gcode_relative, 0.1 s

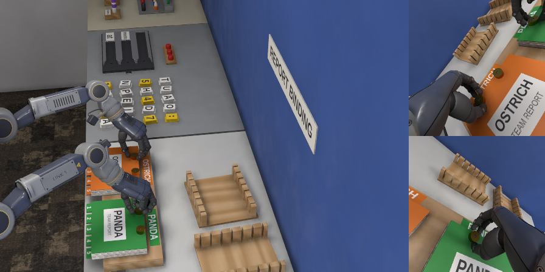R 509 -102 929, 0 0 -100, 100 -8 0, 21, tips 8 29 124, 25 66 125, 6 64 125, -9 40 58, -22 40 52. L 508 157 929, 0 0 -100, -91 42 0, 22, tips 20 -29 124, 25 -66 125, 7 -67 125, -10 -40 58, -22 -40 52. Base. Camera 520 -1451 2135, 11 81 -58, 99 -14 0

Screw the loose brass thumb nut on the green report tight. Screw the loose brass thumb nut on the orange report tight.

T1 G91 G1 X-0.3 Y0.3 Z1.0 A0.4 B0.1 C8.9 S30.8
T1 M100 (thumb) 1.5 -0.2 1.0
T1 M100 (middle) 0.0 1.1 -0.1
T1 M100 (ring) -1.0 2.0 3.0
T1 M100 (little) 0.0 0.0 1.0
T2 G91 G1 X-0.2 Y-0.5 Z1.0 A0.3 B-0.2 C8.0 S31.4
T2 M100 (thumb) -1.1 1.0 -0.2
T2 M100 (middle) 0.1 1.8 0.1
T2 M100 (ring) 0.0 -1.0 3.0
M100 (base) 0.1 0.2 0.0
